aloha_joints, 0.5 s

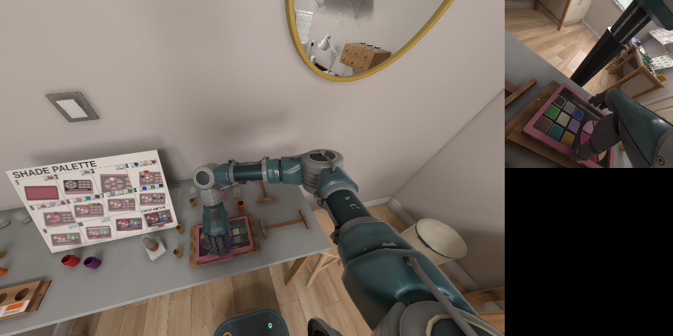R joints 74 18 -96 89 109 -91 -111, 387 25 51, 0 1 -100, -100 -1 0, 96, tips 15 -9 124, 21 102 125, 4 104 125, -12 103 122, -28 102 103. Torso joints 707. Base. Camera 132 -20 629, 68 -15 -72, -22 -98 0
[1.285, 0.322, -1.668, 1.548, 1.908, -1.593, -1.943, 1.00, 0.015, -0.009, 0.124, 0.021, 0.102, 0.125, 0.004, 0.104, 0.125, -0.012, 0.103, 0.122, -0.028, 0.102, 0.103, 0.707, 0.000, 0.000, 0.000]

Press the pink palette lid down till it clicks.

[1.263, 0.315, -1.677, 1.523, 1.888, -1.582, -1.962, 1.00, 0.015, -0.009, 0.123, 0.021, 0.102, 0.126, 0.004, 0.103, 0.125, -0.012, 0.103, 0.122, -0.028, 0.102, 0.104, 0.707, 0.000, 0.000, 0.000]
